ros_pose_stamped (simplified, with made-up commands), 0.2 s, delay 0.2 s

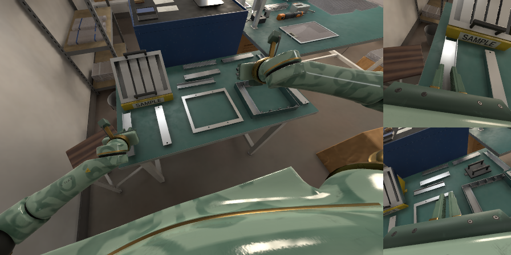R 524 -343 229, 80 -14 -58, -17 -99 0, 9. L 511 157 47, 78 0 -62, -1 -100 0, 17. Base. Head -17 59. Camera 148 -20 565, 49 -15 -86, -30 -95 0
right_pose: {position: {x: 0.5238, y: -0.3426, z: 0.2293}, orientation: {x: 0.886, y: -0.076, z: 0.455, w: 0.039}}
right_gripper: {position: 0.0089}
left_pose: {position: {x: 0.5112, y: 0.1574, z: 0.0475}, orientation: {x: 0.901, y: -0.003, z: 0.435, w: 0.001}}
left_gripper: {position: 0.0165}
base: {forward: 0.0000, left: 0.0000, turn_left: 0.000}
head: {pan: -0.302, tilt: 1.029}

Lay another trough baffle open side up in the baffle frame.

right_pose: {position: {x: 0.5236, y: -0.3426, z: 0.2293}, orientation: {x: 0.886, y: -0.076, z: 0.455, w: 0.039}}
right_gripper: {position: 0.0094}
left_pose: {position: {x: 0.4468, y: 0.1495, z: 0.0776}, orientation: {x: 0.903, y: 0.040, z: 0.427, w: -0.017}}
left_gripper: {position: 0.0200}
base: {forward: -0.0001, left: 0.0000, turn_left: 0.000}
